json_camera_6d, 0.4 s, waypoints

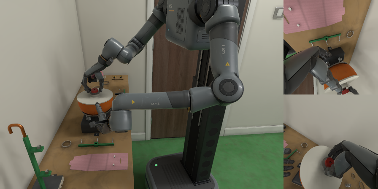R -230 -26 886, 2 90 43, -100 2 0, 40, tips 17 19 124, 26 75 125, 6 75 124, -13 40 67. L -189 96 811, -53 -46 71, 1 -84 -54, 96, tips 17 13 122, 29 -106 123, 6 -107 125, -18 -107 121. Base. Camera 579, 0 -90 -44
{"right": {"position": [-0.230, -0.026, 0.886], "rotation": [0.003, 0.427, -0.904, -1.000, 0.015, 0.004], "gripper": 0.040, "thumb": [0.017, 0.019, 0.124], "index": [0.026, 0.075, 0.125], "middle": [0.006, 0.075, 0.124], "ring": [-0.013, 0.040, 0.067]}, "left": {"position": [-0.189, 0.096, 0.811], "rotation": [-0.846, 0.280, -0.454, 0.010, -0.842, -0.539], "gripper": 0.096, "thumb": [0.017, 0.013, 0.122], "index": [0.029, -0.106, 0.123], "middle": [0.006, -0.107, 0.125], "ring": [-0.018, -0.107, 0.121]}, "base": [0.000, 0.000, 0.000]}

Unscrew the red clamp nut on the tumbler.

{"right": {"position": [-0.229, -0.026, 0.885], "rotation": [-0.372, 0.408, -0.834, -0.928, -0.162, 0.335], "gripper": 0.040, "thumb": [0.017, 0.019, 0.124], "index": [0.027, 0.076, 0.125], "middle": [0.006, 0.074, 0.124], "ring": [-0.013, 0.040, 0.067]}, "left": {"position": [-0.189, 0.096, 0.811], "rotation": [-0.846, 0.281, -0.454, 0.010, -0.842, -0.539], "gripper": 0.096, "thumb": [0.017, 0.013, 0.122], "index": [0.029, -0.106, 0.124], "middle": [0.006, -0.107, 0.125], "ring": [-0.018, -0.107, 0.121]}, "base": [0.000, 0.000, 0.000]}
